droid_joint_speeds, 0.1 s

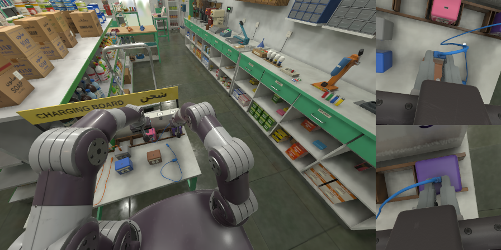R joints -10 29 44 66 -25 11 33, 612 -114 105, 52 0 -86, 1 -100 0, 11. L joints -17 0 48 77 -13 35 29, 511 82 233, 38 2 -93, 4 -100 0, 16. Torso joints 704. Base. Camera 17 -22 778, 64 -19 -74, -29 -96 0

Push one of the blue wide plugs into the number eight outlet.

[0.00, 0.00, 0.00, 0.00, 0.00, 0.00, 0.00, 1.00, 0.00, 0.00, 0.00, 0.00, 0.00, 0.00, 0.00, 1.00, 0.000, 0.000, 0.000, 0.00]
